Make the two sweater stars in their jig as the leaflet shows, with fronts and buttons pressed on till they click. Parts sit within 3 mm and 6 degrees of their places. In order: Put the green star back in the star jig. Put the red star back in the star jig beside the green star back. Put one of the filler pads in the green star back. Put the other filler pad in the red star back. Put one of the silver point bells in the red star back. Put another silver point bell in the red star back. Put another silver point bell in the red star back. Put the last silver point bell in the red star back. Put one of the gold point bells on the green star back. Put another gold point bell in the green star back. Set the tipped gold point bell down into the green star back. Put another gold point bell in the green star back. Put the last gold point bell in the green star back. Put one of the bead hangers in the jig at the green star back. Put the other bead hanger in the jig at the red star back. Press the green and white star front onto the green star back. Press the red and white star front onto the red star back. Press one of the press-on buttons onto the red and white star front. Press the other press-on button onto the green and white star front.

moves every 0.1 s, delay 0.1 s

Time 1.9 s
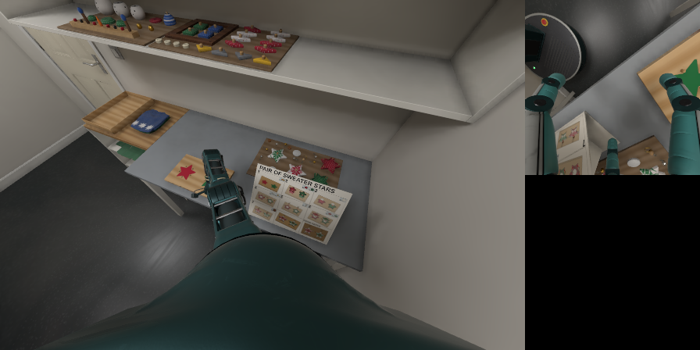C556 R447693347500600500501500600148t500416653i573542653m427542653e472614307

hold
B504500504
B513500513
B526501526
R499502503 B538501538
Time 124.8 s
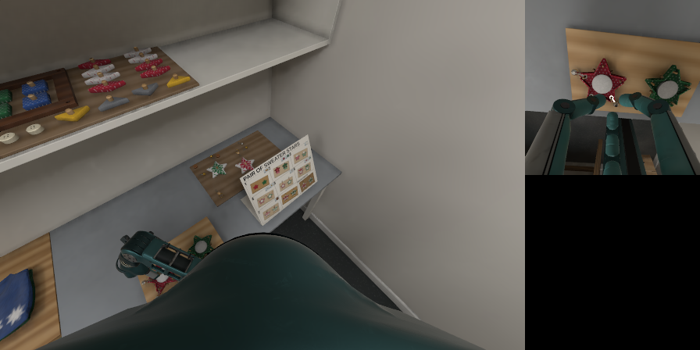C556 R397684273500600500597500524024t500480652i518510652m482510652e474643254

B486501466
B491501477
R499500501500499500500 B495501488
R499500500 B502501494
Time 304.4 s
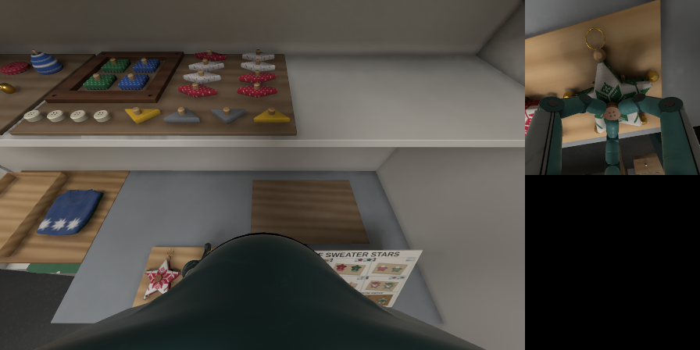C556 R444694263500600500572500431020t500481635i516509635m484509636e522644240

hold
hold
hold
hold
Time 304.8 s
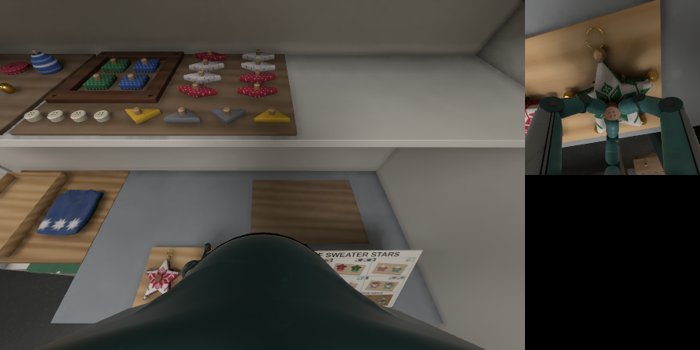C556 R444694263500600500572500431020t500481635i516509635m484509636e522644241

R500501500
hold
R500501500
hold
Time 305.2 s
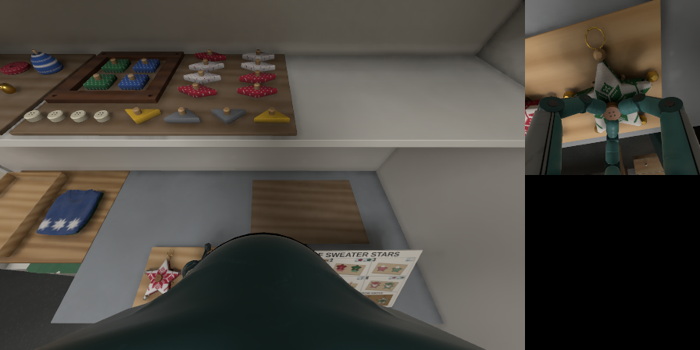C556 R444694263500600500572500431020t500481635i516509635m484509636e522644241

Ri473485473m527484472
hold
Rt500516489i478487482m522487481
Rt500506497i491495495m509495495
Rt500499500i500500501m500500501
Rt500498500i501501500m499501500
Rt500498500i502501500m498501500
Rt500497500i502501500m498501500
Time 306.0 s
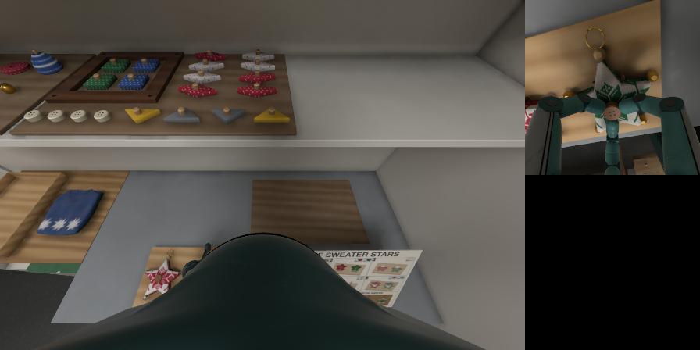C556 R444694263500600500572500431024t500479635i517510636m482510637e522644241

Rt500494500i505503500m495503500
Rt500490501i509505500m490506500
Rm492505500
hold
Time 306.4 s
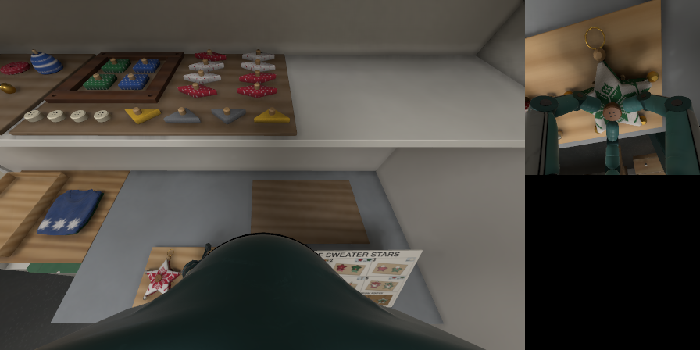C556 R444695263500600500572500431042t500470636i525514636m475515637e522644241

hold
hold
R500499500
R500495500
R500488501500501500500
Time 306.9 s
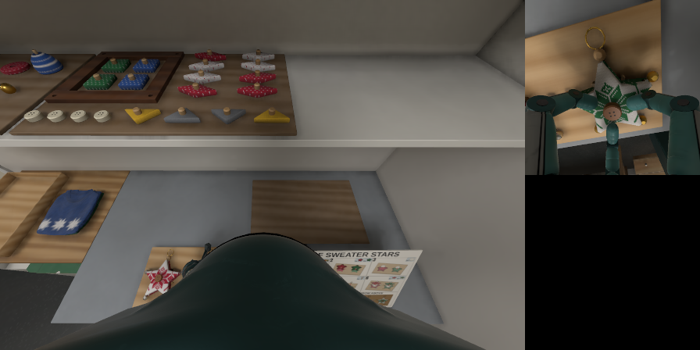C556 R444694263500600500572500431045t500469636i526515636m473516637e522644241

R502470504500506500500
R506452511500513500500
R515450527500521500500
R524458543500526499500
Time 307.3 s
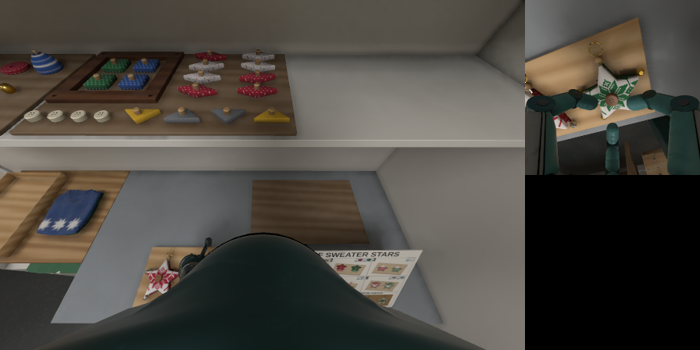C556 R449675271499600500554500416046t500469636i527515636m473516637e517645240

R530474554500528499500
R532489558500527499500
R529499554500523499500
R525502546501518499500
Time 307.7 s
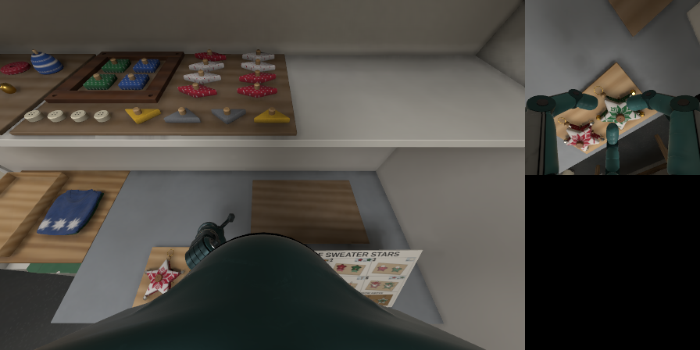C556 R460670291499600499524499403046t500469636i527515636m473516637e506647237

R519503534501512499500
R513504522501507499500
R507504512501504499500
R503503505501502499500
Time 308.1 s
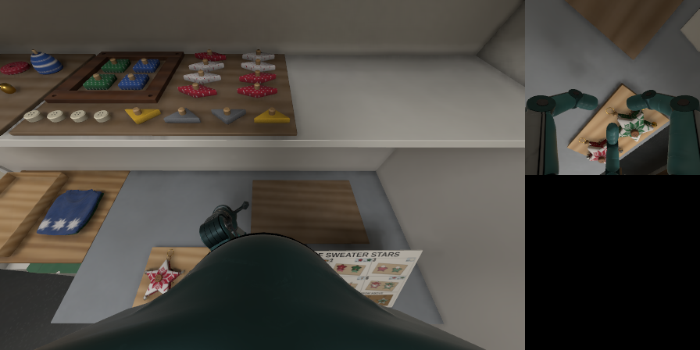C556 R466672302499600499512499401046t500469636i527515636m473516637e502647239

hold
hold
hold
hold
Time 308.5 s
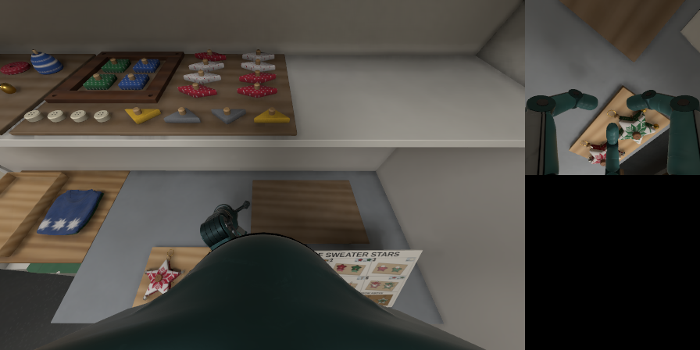C556 R466672302500600500511500401046t500469636i527515636m473516637e502647239

hold
hold
hold
hold
